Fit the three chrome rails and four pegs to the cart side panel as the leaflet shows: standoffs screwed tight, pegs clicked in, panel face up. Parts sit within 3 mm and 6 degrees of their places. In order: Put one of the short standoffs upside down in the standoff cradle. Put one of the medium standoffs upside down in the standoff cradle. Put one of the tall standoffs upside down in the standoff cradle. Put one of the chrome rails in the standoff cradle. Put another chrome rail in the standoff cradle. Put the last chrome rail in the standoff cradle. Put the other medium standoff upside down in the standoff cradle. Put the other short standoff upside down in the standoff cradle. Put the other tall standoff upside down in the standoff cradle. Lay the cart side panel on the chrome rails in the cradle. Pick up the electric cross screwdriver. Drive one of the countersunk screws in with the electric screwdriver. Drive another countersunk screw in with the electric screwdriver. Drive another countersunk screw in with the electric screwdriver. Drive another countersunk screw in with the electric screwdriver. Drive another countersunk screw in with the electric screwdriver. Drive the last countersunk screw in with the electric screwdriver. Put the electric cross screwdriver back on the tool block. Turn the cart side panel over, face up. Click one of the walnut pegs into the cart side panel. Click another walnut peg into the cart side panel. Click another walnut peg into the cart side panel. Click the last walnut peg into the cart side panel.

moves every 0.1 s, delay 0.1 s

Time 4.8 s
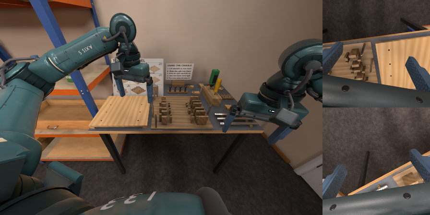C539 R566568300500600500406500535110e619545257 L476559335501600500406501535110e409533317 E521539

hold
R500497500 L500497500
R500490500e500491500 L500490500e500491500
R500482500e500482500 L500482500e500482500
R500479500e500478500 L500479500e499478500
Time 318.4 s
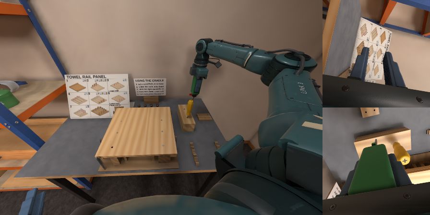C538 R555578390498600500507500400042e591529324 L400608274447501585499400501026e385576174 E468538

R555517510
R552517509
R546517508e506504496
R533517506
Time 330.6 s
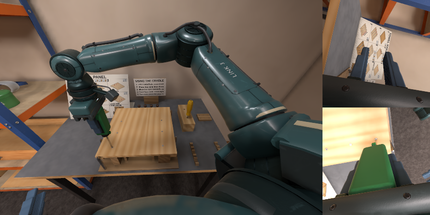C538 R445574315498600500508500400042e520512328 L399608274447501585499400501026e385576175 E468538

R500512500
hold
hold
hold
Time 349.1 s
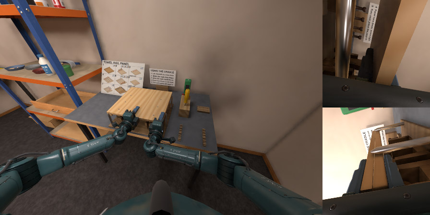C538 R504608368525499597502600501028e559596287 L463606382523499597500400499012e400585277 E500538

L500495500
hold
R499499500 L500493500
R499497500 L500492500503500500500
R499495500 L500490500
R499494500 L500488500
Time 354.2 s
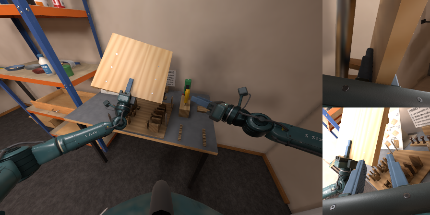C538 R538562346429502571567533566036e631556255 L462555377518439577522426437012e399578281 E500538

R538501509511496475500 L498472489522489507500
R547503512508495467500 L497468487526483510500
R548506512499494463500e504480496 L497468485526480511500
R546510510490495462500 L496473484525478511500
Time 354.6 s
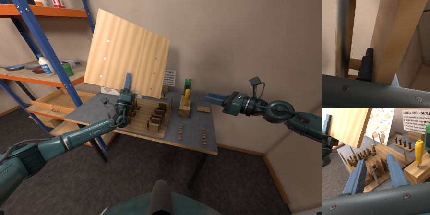C538 R556564351430527566567496574036e633551250 L461545372514421560547452426012e402579284 E500538

R545512509483495463500 L497478485523475511500
R543511508479495464500 L497482487520473511500
R541510506476495466500 L498486489516471511500
R540509504473495467500 L498490491513470511500
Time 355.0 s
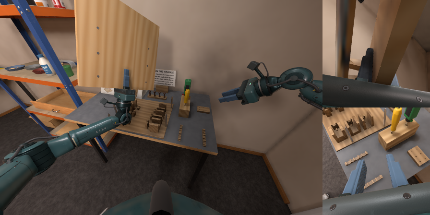C538 R574569355452575547556485581036e629548263 L459539366509409541581483444012e407580287 E500538

R541507503472495467500 L499493494511469512500e499500499
R542505502473495469500e469479549 L500495496508469512500e497499498
R539504502475496473500e469477541 L501497499505469513500e497500496
R532501502480497478500 L502500501503469513500
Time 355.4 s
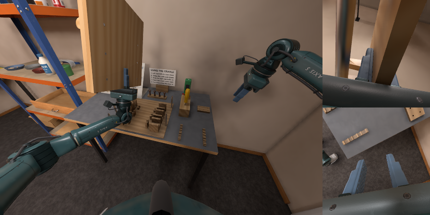C538 R592570356489599510547496588036e617540282 L459539365508407537599504488012e408581286 E500538

R517501500489498487500 L503503505501469515500
L503507507497471516500
L503509509494473518500e490501490
L503513509493474519500e490501490
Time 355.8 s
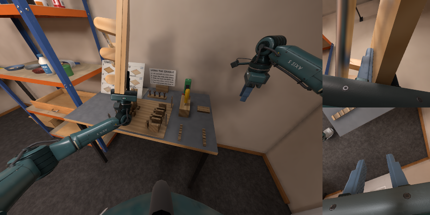C538 R597571357500600500545500589036e613538286 L460544368512414549591529530012e406583284 E500538

L503516512493475520500e491500491
L504520513491478521500e493503492
L505523513490481522500e493503491
L505527512490484521500e495503492
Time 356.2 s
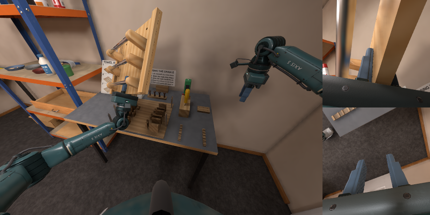C538 R596571357500600500545500589036e613538286 L461555374518431570562563547012e402585279 E500538

L504530511490486521500e494501492
L503532510489489520500e495502493
L503533508489492519500e495501494
L502532506490494518500e496500496
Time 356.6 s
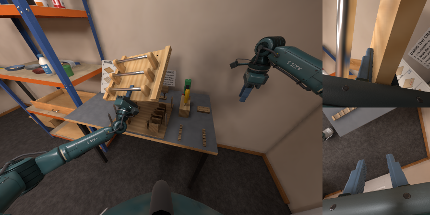C538 R596571357500600500545500589036e613538286 L463571379522457588531588535012e400586276 E500538

L501531505490495516500e497499498
L501529504491497513500e498499499
L501526502493498510500e499498501
L501522500495499508500e499498501
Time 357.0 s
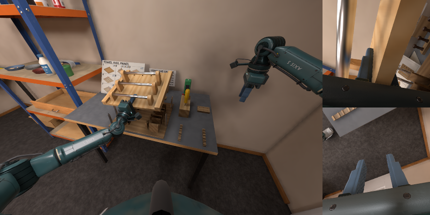C538 R596571357500600500545500589036e613538286 L463587381524483595509598515012e398585275 E500538

L501516500496499506500e500498502
L501510500498500503500e501499501
L501504499500500501500e501501500
L500500499502500500500e501502500
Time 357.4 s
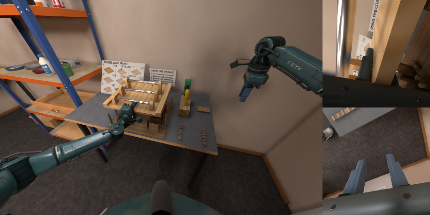C538 R596571357500600500545500589036e613538286 L463595382525497597501600503012e397583276 E500538

Le502503499
L501493500506500499500
hold
L501494499
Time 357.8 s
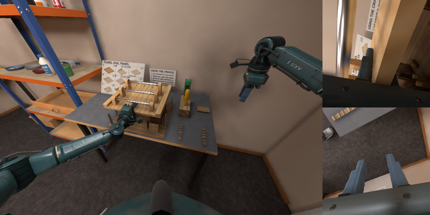C538 R596571357500600500545500589036e613538286 L463596382525497597501600503012e397583276 E500538

hold
hold
hold
hold
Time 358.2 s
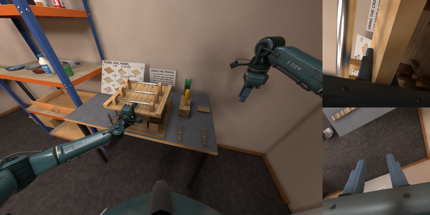C538 R596571357500600500545500589036e613538286 L463596382525497597501600503012e397583276 E500538

L502499498503500499500
L504503497
L504506497503500500500e503501503
L502506499
L500506500
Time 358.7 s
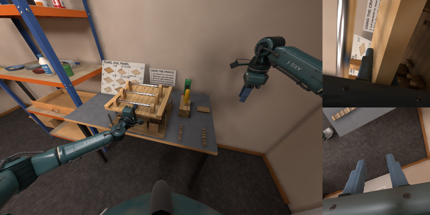C538 R596571357500600500545500589036e613538286 L464600381525499597500600501012e398583277 E500538

L500507499505499499500
L500508498
L500508499
L501509499
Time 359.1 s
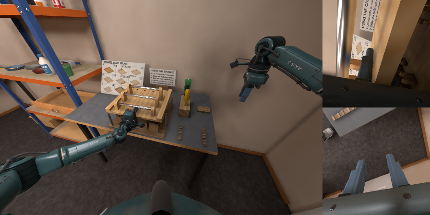C538 R596571357500600500545500589036e613538286 L464605381524498597500600502012e400586276 E500538

L501510499
L500510499
L500511499503499499500
L500508499502499499500
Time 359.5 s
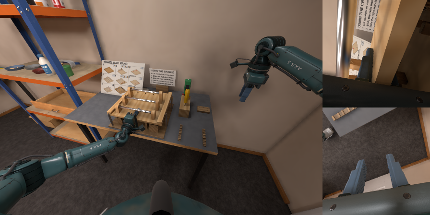C538 R596571357500600500545500589036e613538286 L464612381524499597500600502012e402588276 E500538

L499505499
L499500499
L499499499503500499500
hold
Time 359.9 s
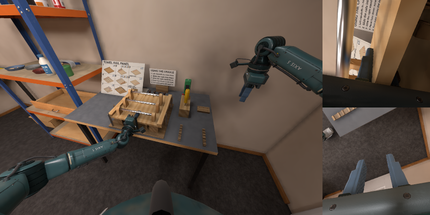C538 R596571357500600500545500589036e613538287 L464615382524500597500600500012e403589276 E500538

hold
L500499499498500500514
L500497497498500500512
L497498486
L495500473
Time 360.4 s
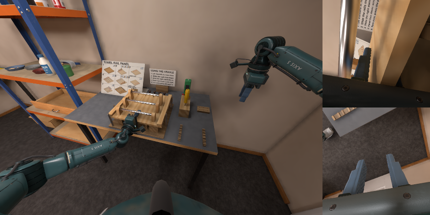C538 R596571357500600500545500589036e613538287 L464613381524502597499600498024e401588275 E500538

L492500463
L491500459500500500500
L489499459
L488498459
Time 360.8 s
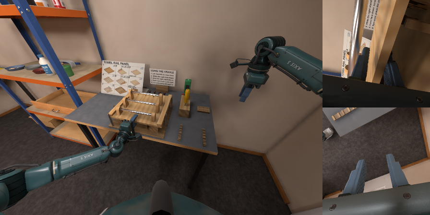C538 R596571357500600500545500589036e613538287 L461613366524502597499600499024e392587266 E500538

L486496456
L482494452
L479493452
L478492452e475475472
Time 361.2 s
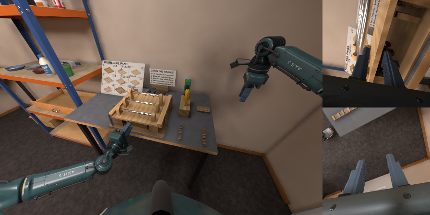C538 R596571357500600500545500589036e613538287 L454611347524502597499600499024e381581254 E500538

L478491451e477472473
L479491453
L482493461500500499500
L487495471
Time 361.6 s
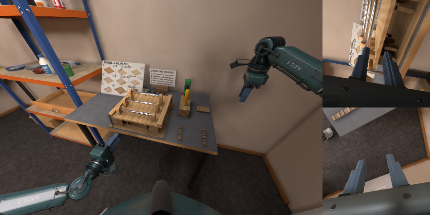C538 R596571357500600500545500589036e613538287 L445608326524502597499600499024e373569243 E500538

L493498484
hold
hold
hold
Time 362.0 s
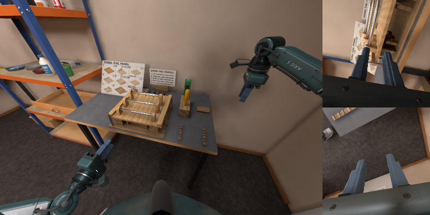C538 R596571357500600500545500589036e613538287 L443607320524501597499600499024e371567240 E500538

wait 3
L499503501
L499504501
hold
hold
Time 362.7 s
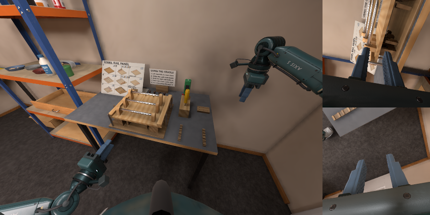C538 R596571357500600500545500589036e613538287 L442608321524501597500600499024e371567241 E500538

hold
B504501503
B512503511
B523506521
B534508531
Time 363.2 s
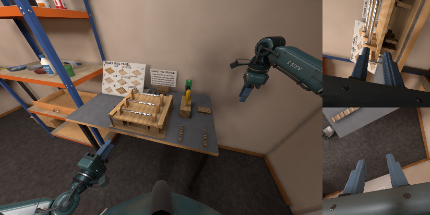C538 R596571357500600501545499589036e612538290 L442608321524501597499600499024e371568241 E500538

B543511539
B551513547
B557515553
B562517558
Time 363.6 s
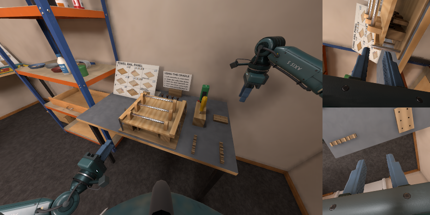C538 R596571357500600500545500589036e611538293 L442608321524501597499600499024e370567241 E500538

B565518560
B566519561
B565518560
B562518558
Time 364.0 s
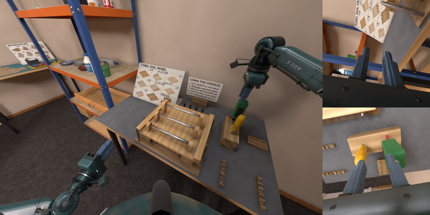C538 R596571357500600500545500589036e610538293 L442608321524501597499600499024e370567241 E500538

B558516554
B552514549
B544511541
B535509533
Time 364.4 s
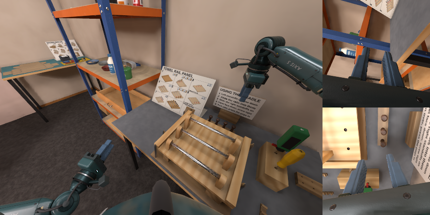C538 R596571357500600500545500589036e612538290 L443608321524501597500600499024e371567241 E500538

B525506524
B515504514
hold
hold
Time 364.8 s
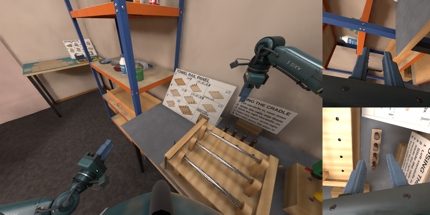C538 R596571357500600500545500589036e613538286 L443608321524501597500600499024e372567240 E500538

hold
hold
hold
hold
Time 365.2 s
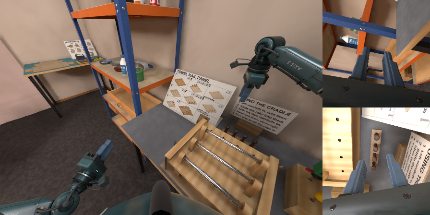C538 R596571357500600500545500589036e613538287 L442608321524501597499600499024e371567241 E500538

hold
E494500
E473501
E442503
E411505
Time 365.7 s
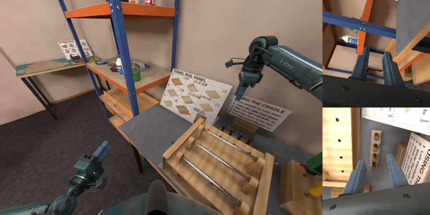C538 R584571365500600500536500593036e607538297 L434608315515501599500600499024e371567229 E495538

E392506
E393506
E415505
E448503
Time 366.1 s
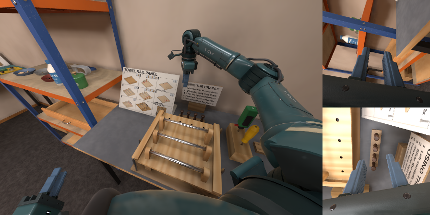C540 R518570387500600500494500600036e567538335 L403607279472501596500600499024e382567174 E470540

hold
hold
hold
hold
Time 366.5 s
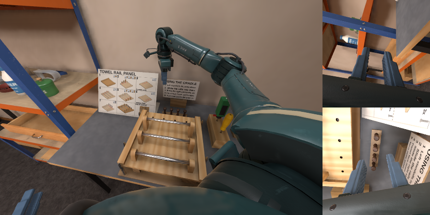C540 R504570388500600500485500599036e558537340 L399607270464501593500600499024e387567164 E465540

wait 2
R501514500
R502529500
R503543500
R503550500
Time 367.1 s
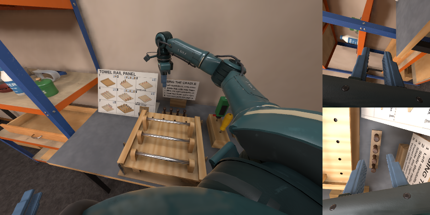C540 R504578388500600501485499599036e560542340 L399607270464501593500600499024e387567164 E465540

R503553500
R503552500
R503544500
R502535500
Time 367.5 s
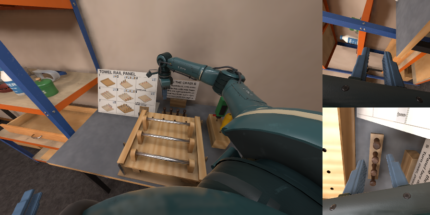C540 R505600388500600500485500599036e562550339 L399607270464501593500600499024e387567164 E465540

R501527500
R501522500
R501512500
hold
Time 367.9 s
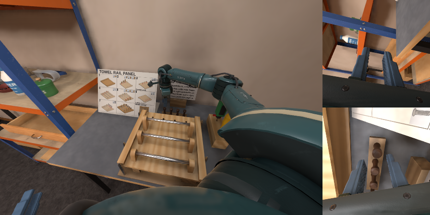C540 R506611388500600500485500599036e562554338 L399607270464501593500600499024e387567164 E465540

R500500500
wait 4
R500500501
hold
hold
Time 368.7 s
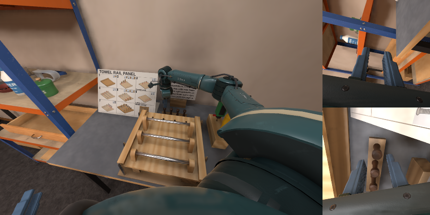C540 R506612388500600501486499599036e562554338 L399607270464501593500600499024e387567164 E465540

R500500500
hold
R501506500
R501518500
R501526501
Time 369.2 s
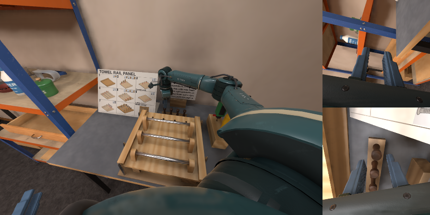C540 R506615389500600501486499599036e562555338 L399607270464501593500600499024e387567164 E465540

R500526500
R500518500
R500508500
R500502500
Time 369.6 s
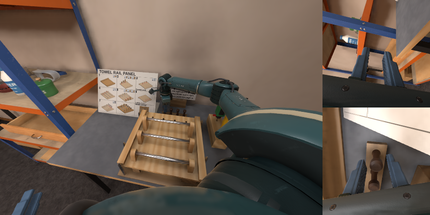C540 R506623389500600501486499599036e561558338 L399607270464501593500600499024e387567164 E465540

hold
R500500500499501500464
hold
R500500500500500500500
hold
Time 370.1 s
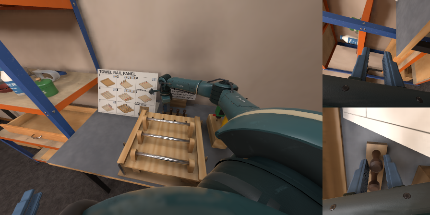C540 R506623389500600500486500599020e560558338 L399607270464501593500600499024e387567164 E465540

hold
R500500500
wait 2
R500488500
R500475500
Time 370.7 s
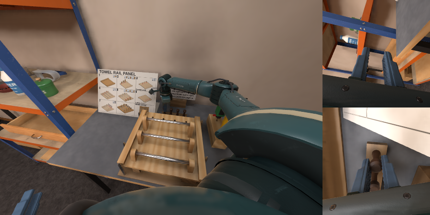C540 R506621389500600500486500599019e561557338 L399607270464501593500600499024e387567164 E465540

R500463501
R499456500
R497451496
R494452489
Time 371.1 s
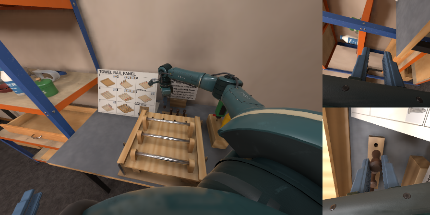C540 R506603388500600500486500599019e563551339 L399607270464501593500600499024e387567164 E465540

R487463476
R479478463
R475491456
R474498454
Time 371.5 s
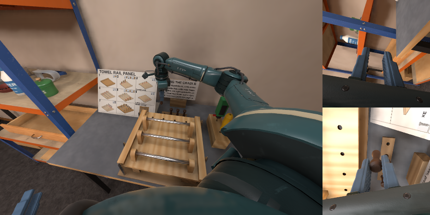C540 R498592374500600501486499599019e564548339 L399607270464501593500600499024e387567164 E465540

R478505460
R483511469499500501500
R489517481
R495519491e499503500
